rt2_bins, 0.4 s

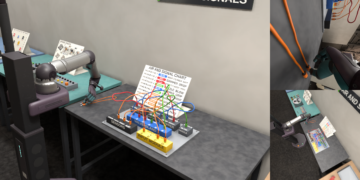R 437 150 827, -74 17 -65, -23 -97 0, 13, tips 15 27 124, 15 67 126, 6 44 74, -10 40 66, -21 39 60. Base. Camera -658 -1323 1726, 68 61 -40, 67 -74 2

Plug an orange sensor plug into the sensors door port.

0 116 127 124 128 128 128 220 128 128 128 128 128 128 128 128 128 128 128 128 128 128 128 128 128 128
